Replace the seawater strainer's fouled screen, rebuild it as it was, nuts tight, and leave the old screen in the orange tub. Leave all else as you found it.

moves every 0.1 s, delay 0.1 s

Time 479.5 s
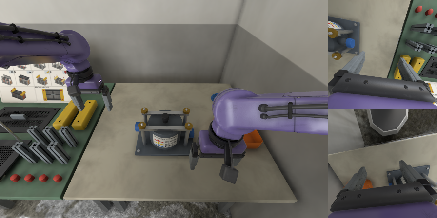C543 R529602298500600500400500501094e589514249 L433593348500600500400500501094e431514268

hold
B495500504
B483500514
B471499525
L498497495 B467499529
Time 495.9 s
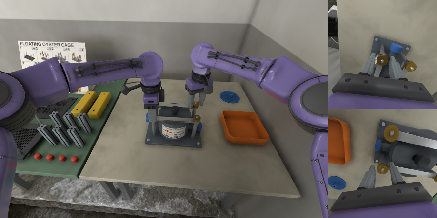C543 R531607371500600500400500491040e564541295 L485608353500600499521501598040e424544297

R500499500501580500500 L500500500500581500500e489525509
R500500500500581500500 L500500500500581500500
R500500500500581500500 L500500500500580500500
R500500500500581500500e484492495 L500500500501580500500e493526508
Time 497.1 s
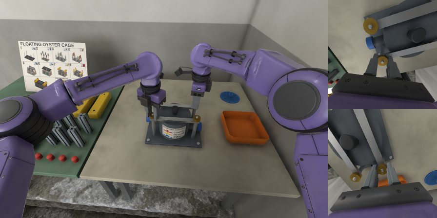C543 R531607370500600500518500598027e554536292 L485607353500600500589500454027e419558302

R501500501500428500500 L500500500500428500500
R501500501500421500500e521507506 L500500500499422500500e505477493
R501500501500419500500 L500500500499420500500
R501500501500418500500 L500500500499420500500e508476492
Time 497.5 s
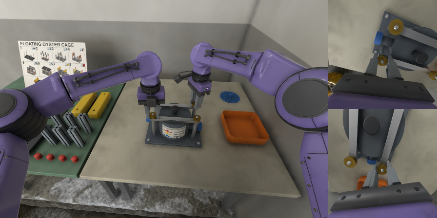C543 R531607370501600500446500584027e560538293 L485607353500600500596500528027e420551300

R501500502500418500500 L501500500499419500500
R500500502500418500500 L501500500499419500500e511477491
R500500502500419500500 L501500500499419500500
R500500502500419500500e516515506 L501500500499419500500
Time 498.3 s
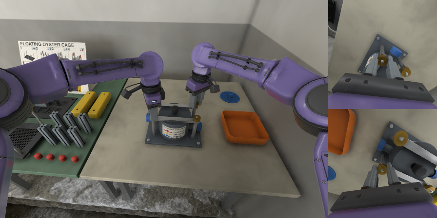C543 R531607370500600500430500429027e570546296 L485607353500600500451500587027e429536293

R500500502500419500500 L501500501499420500500
R500500501500419500500 L501500501499419500500
R500500501500419500500e508518506 L500500501499419499500e523485487
R500500501500418500500 L500500501500419500500
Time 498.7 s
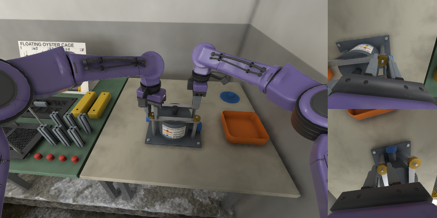C543 R531607370500600500512500401027e573551298 L485607353500600500402500517027e437530288

R500500501500419500500 L500500501500419500500
R500500501500419499500e505518505 L500500501500419500500e525490487
R500500501500419499500 L500500501500419500500
R500500501500419499500 L500500501500420500500
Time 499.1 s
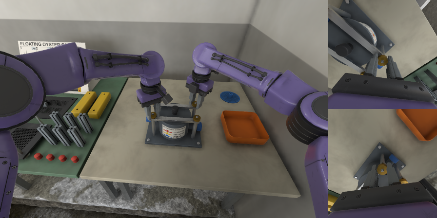C543 R531607370500600500585500447027e575556299 L485607353500600500425500434027e445527284

R500500501500419500500e503518504 L500500501500420500500
R500500501500424500500 L500500501500424500500
R500500501500444500500 L500500501500444500500
L500500501500468500500
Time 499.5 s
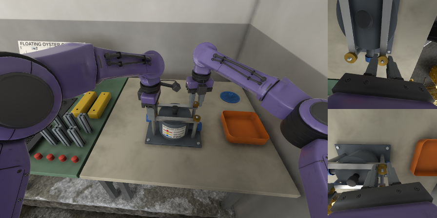C543 R531607370500600500595500531027e576561301 L485607353501600500502500400027e453525280

hold
hold
hold
hold
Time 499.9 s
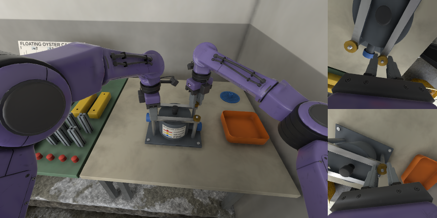C543 R531607371500600500588500548027e576562301 L485607353501600500520500402027e455525280

R501500501500508500513 L500500501500508500513
R501500501500518500500 L500500500500519500500
R500500501500539500500e499493499 L500500500500539500500
R499500500500558500500 L499500499500558500500e477501510
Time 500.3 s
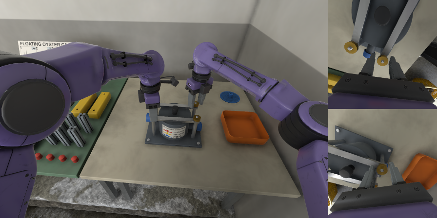C543 R531607371500600500592500538040e576561300 L485607353501600500509500400040e453525280

R499499499500572500500 L500500499500572500500
R499500499500578499500 L499500500500578500500
R500500500500580500500e496484496 L500500500500580500500
R500500500500581500500 L500500501500580500500
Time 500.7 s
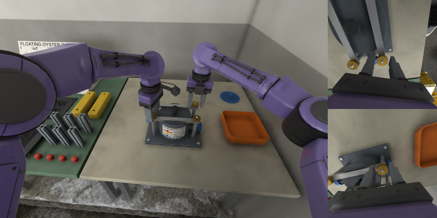C543 R531607370500600500593500464040e575556299 L485607353500600500438500422040e445527284

R501499500500581500500 L500500500500581500500e471512514
R500499500500581500500 L500499500500581499500
R500499500500580500500e492485497 L500499500500581499500
R500500500500580500500 L500499500501580499500
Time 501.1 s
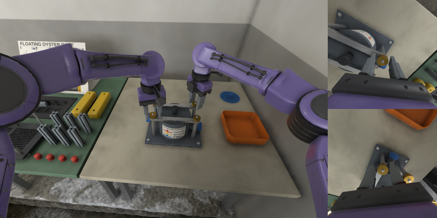C543 R531607371500600500530500405040e573551298 L485607353500600499400500500040e436531289

R500500500500580500500 L500500500501580500500
R500500500500581500500e489485495 L500500500501580500500e478520513
R500499500500581500500 L500500500500580500500
R500499500500581500500 L500500500500580500500
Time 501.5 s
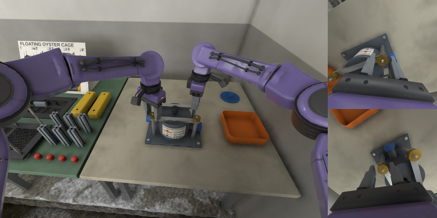C543 R531607371500600500445500417040e569546296 L485607353500600500437500578040e429536293

R500500500500581500500e488486495 L500500500500580500500e483523512
R501500500500581500500 L500500500500581500500
R501500499500580500500 L500500500500581499500
R500500500500580500500 L500500500500581499500e487525510
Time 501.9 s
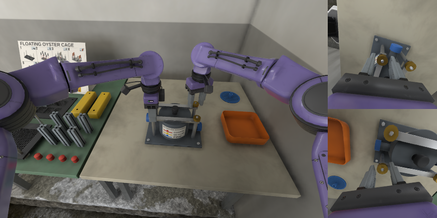C543 R531607371500600500400500491040e565542295 L485607353500600499521501598040e424544297

R500499500500580500500 L500500500501580499500
R500499500500581500500e484491495 L500500500501580500500e490526509
R500499500500581500500 L500500500501580500500
R500499500501581500500 L500500500500581500500
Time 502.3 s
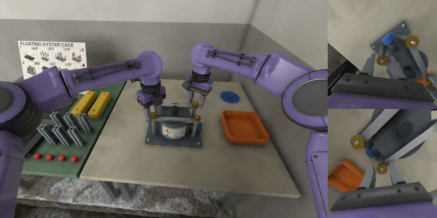C543 R531607371500600500431500572040e560538293 L485607353500600500589500545040e421552300

R500500500501581500500 L500500500500581500500e494526507
R500500500501576500500 L500500500500576499500
R500500500500556500500 L499500500501555499500
R500500500500530500460 L499500500500530500460
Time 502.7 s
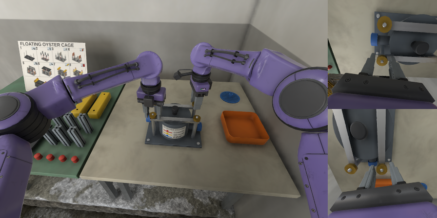C543 R531607371500600500510500599040e554536291 L485607353500600499592500461040e419559302

R500499500500505500500 L500500500500505500500
R501499500500485500500 L500500500500486500500
R501499501500462500500e513504503 L500500500500462500500e501489497
R501499501500442500500 L500500500500442501500
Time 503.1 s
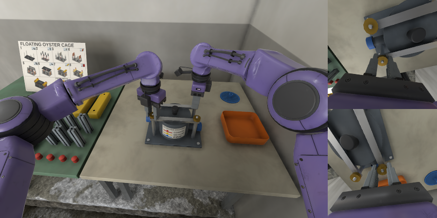C543 R531607370500600500518500598027e554536291 L485607353501600500589499454027e419558302

R501499501500428500500 L500500500499428500500e504479494
R501499501500421500500 L500500500499422500500
R501499501500419500500 L500500500499420500500e507476493
R501499502500418500500 L500500500499419501500
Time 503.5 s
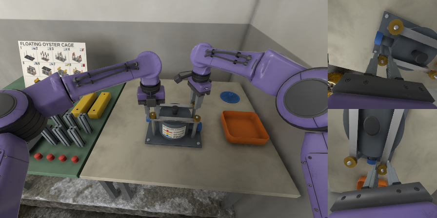C543 R531607370500600500446500584027e560538293 L485607353501600500596499528027e420551299

R501499502500418500500e519512506 L500500500499419501500e510477492
R501499502500418500500 L501500500499419500500
R501499502500418500500 L501500500499419500500
R500499502500418500500 L501500500499419500500e515477490
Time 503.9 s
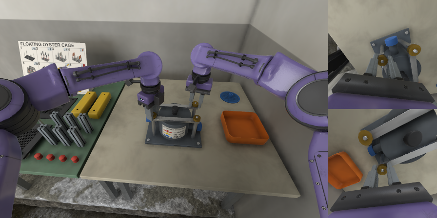C543 R531607370500600500401500510027e565541295 L485607353500600500538499593027e424543296

R500499502500418500500 L501500500499420500500
R500499502500418500500e515517506 L501500500499420500500
R500499502500418500500 L501500500499420500500
R500499502500418500500 L501500501499419500500e520482488
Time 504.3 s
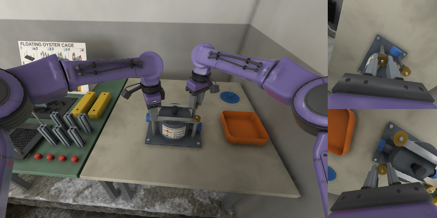C543 R531607370501600500430500429027e570546296 L485607353500600500452500588027e429536293

R500499502500418500500 L501500501499419499500
R500499502500418500500 L501500501499419499500
R500499502500418500500e509517505 L501500501499419499500
R500499501500418500500 L500500501500419500500
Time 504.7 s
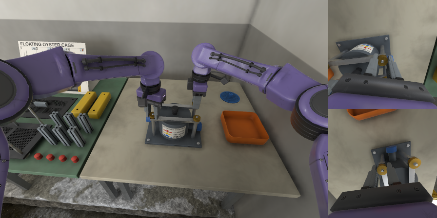C543 R531607371500600500511500401027e573551298 L485607353500600500402500517027e436530289

R500499501499418500500 L500500501500419500500e525488487
R500499501499418500500 L500500501500420500500
R500499501500419500500e505518505 L500500501500420500500
R500499501500419500500 L500500501500420500500
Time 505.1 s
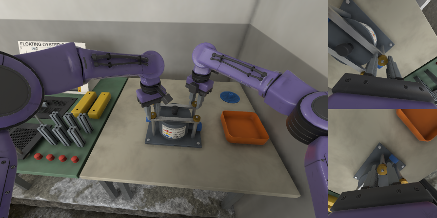C543 R531607370500600500585500448027e575556299 L485607353500600500425500434027e445526284

R500499501500420500500e503519505 L500500501500419500500
R500499501500424500500 L500500501500423500500
R500499501500444500500 L500500501500444500500
L500500501500468500500
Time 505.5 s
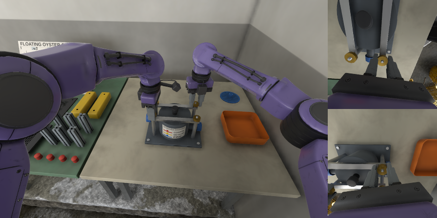C543 R531607371500600500595500531027e576562301 L485607353501600500502500400027e453525280

hold
hold
R501499501500499500500
hold
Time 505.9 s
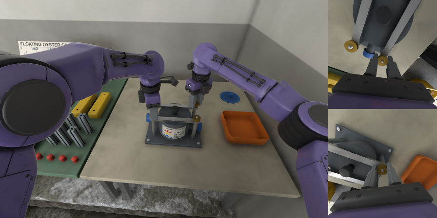C543 R531607371500600500588500548027e576562301 L485607353501600500521500402027e455525280

hold
hold
R501499501500508500513 L500500500500509500513
R501499501500519500500 L500500500500519500500
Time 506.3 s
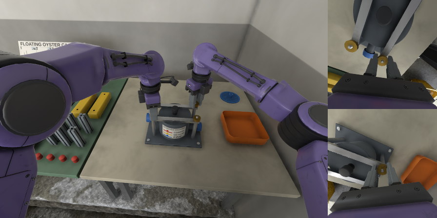C543 R531607371500600500588500548029e576562301 L485607353501600500521500402027e455525280

R500500500500540500500e499493499 L500500500500540500500
R499500499500558500500 L499500500500559500500e477503511
R499499499500572500500 L500500500500573500500
R499500500500578500500 L500500500500578500500
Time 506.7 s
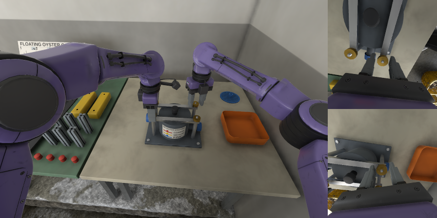C543 R531607371500600500600500506040e576559300 L485607353500600500476500403040e449526282

R500500500500580500500e495484497 L500500500500580500500
R500500500500581500500 L500499500500580500500
R501499500500581500500 L500499500500580500500e471512514
R500499500500581500500 L500500500500580500500
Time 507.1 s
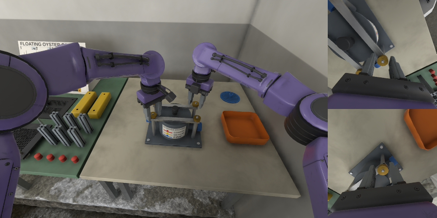C543 R531607371500600500568500427040e574553298 L485607353500600499410500456040e440528286

R500499500500580500500e492485496 L500500500500581499500
R500500500500580500500 L500500500500581499500
R500500500500580500500 L500500500501580499500
R500500500500581500500e490485495 L500499500501580500500e477519513
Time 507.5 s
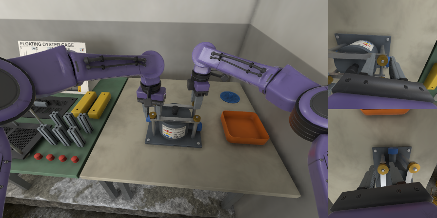C543 R531607371500600500486500401040e571548297 L485607353500600499410501543040e432533291

R500499500500581500500 L500500500501580500500
R500499500500581500500 L500499500500581500500
R500500500500581500500 L499500500500580500500e483523512
R500500500500581500500 L500500500500580500500
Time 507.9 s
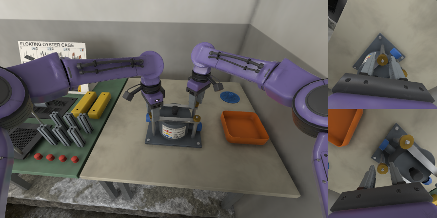C543 R531607371500600500414500449040e567543295 L485607353500600500477500597040e426540295

R500499499500580500500e487489495 L500500500500580499500
R500499500500580500500 L500500500500581499500
R500500500500580500500 L500500500501581499500e489525510
R500500500500581500500 L500500500501581500500
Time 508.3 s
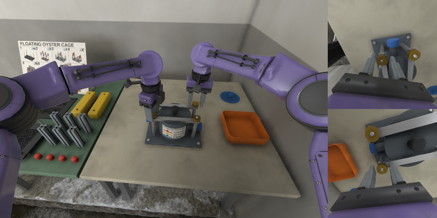C543 R531607371500600500406500535040e562540294 L485607353500600499561500579040e422547298

R501500500500581500500 L500500500501580500500e492526509
R500499500501581500500 L500500500501580500500
R501499500501580500500 L500500500500580500500
R500499500501576500500e484494495 L500500500500576500500e496525507
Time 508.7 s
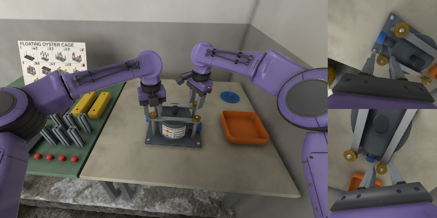C543 R531607371500600500469500595040e556537292 L485607353500600500600500502040e420555301

R500499500500556500500 L499500500500556500500
R500500500500531500460 L500500500500531500460
R500500500500505500500 L500500500500505500500
R500500501500486500500 L500500500500485500500
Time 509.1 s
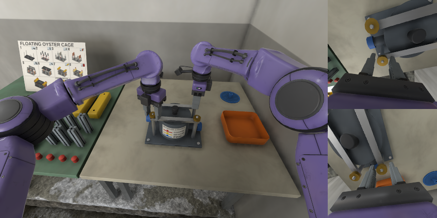C543 R531606370500600500526500596027e554536291 L485607353500600500585500447027e419560302

R500499501500462500500 L500500500500462500500
R500499501500442500500 L500500500500442500500e501482495
R500499501500427500500 L500499500500428500500
R500499501500421500500 L500499500500422500500
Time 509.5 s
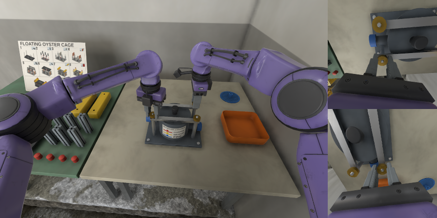C543 R531606370500600500486500599027e556537292 L485607353500600500599500486027e420555301

R500498501500418500500e521509506 L500499500500420500500e507475492
R500498501500418500500 L501499500499420500500
R500498501500418500500 L501499500499419500500e509477491
R500497501500418500500 L501498500500419500500
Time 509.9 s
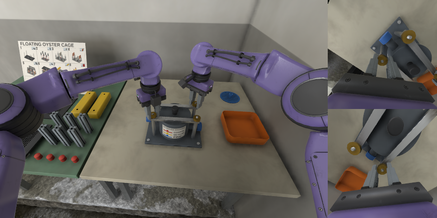C543 R531606370501600500415500552027e563539294 L485607353500600500574500567027e422547298

R500497501500418500500 L501498500499419500500
R500497501500418500500e515515506 L501498500499419500500e514477489
R500497501500418500500 L501498500499420500500
R500497501500418500500 L501498500499419500500
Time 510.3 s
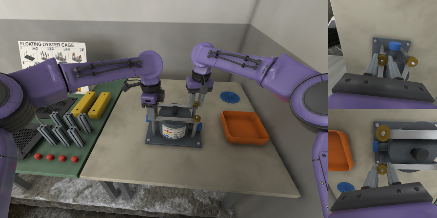C543 R531606370500600500406500466027e568543295 L485607353500600500494500600027e426539294

R500496501500418500500 L501497500499419500500e519479488
R500496501500418500500 L501497501500419500500
R500496501500418500500e511517506 L501498501500419500500
R500496501500418500500e509518507 L500498501500420500500
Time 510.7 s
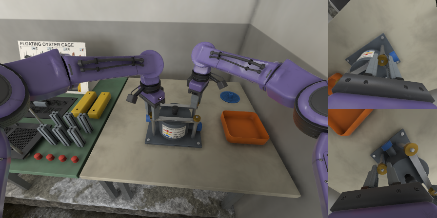C543 R531606370500600500467500405027e572548297 L485607353500600500419500558027e433533290

R500496501500418500500e509519506 L500498501500419500500
R500496501500418500500e507517505 L500498500500420500500
R500496501500419500500e505517506 L500498500500419500500
R501498501500419500500e505517505 L500499501500420500500
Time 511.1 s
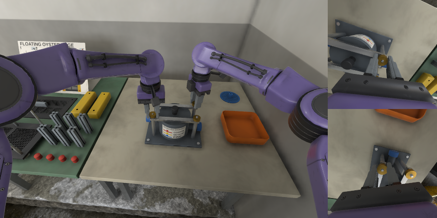C543 R531606370500600500554500416027e574554299 L485606353500600499404500473027e441528286

R501500501500419500500 L500499501500419500500
R501500501500419500500 L500500501500420500500
R500500501500419500500e504518504 L500499500500419500500e526495487
R500500501500424500500 L500500500500424501500
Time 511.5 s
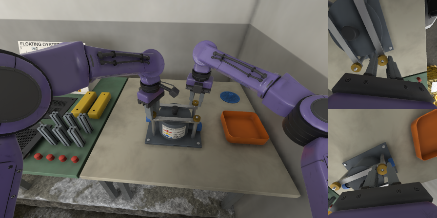C543 R531605370500600500599500489027e575559300 L485606353501600500461500408027e450525282

R501500501500444500500 L500500500500444501500
hold
L499499501500487500500
R500500501
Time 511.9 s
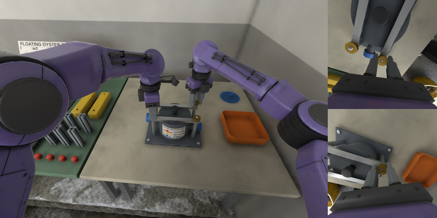C543 R531605370500600500589500547027e576562301 L485606353500600500518500402027e454525280

hold
L500500500
hold
Re500497499
Re498486497
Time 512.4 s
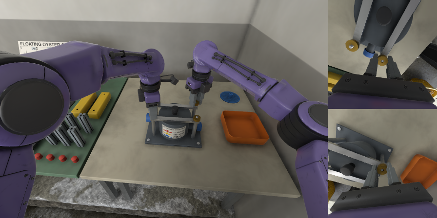C543 R531605371500600500588500548027e576562301 L485606353500600500521500402027e454525280

Re496476494
Re493469492
Re490468491
Re486468491
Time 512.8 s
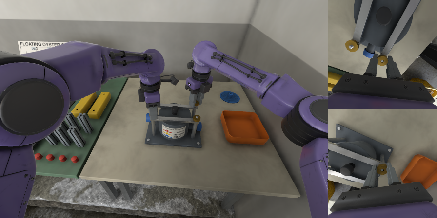C543 R531606370500600500588500548027e574554299 L485606353500600500520500402027e454525280

Re484469490
R500499501e481471490
Re479474490
Re476476490
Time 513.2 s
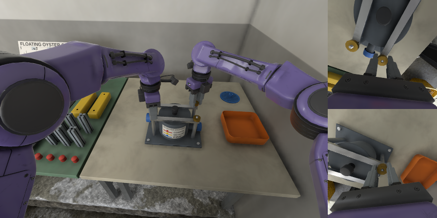C543 R531606370500600500588500548027e568545296 L485606353500600500520500402027e454525280

Re474478490
Re471480490
Re470483490
Re471487491
